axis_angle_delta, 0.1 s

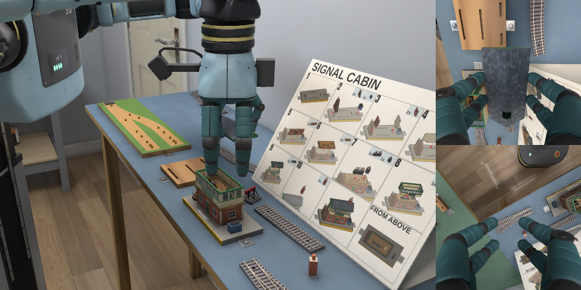R 442 -322 1092, 0 0 -100, 0 100 0, 27, tips 19 -22 131, 19 22 131, -19 22 131, -19 -22 131. L 446 48 1001, 0 1 -100, 87 49 1, 55, tips 18 33 131, 19 -38 131, -19 -38 131, -19 33 131. Base. Camera 454 -816 1310, -4 92 -38, 100 5 -1

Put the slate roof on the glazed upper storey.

right position: 0.0 0.0 0.0; rotation: 0.39 -0.92 0.06 0.1; gripper: 2.7; thumb: 0.0 0.0 -0.1; index: 0.0 0.0 0.0; middle: 0.0 0.0 0.0; ring: 0.0 0.0 0.0
left position: -0.1 -5.9 0.4; rotation: -0.58 -0.70 -0.41 0.5; gripper: 4.0; thumb: 0.0 -0.3 0.0; index: 0.0 0.4 0.0; middle: 0.0 0.4 0.0; ring: 0.0 -0.4 0.0
base: 0.0 0.0 0.0
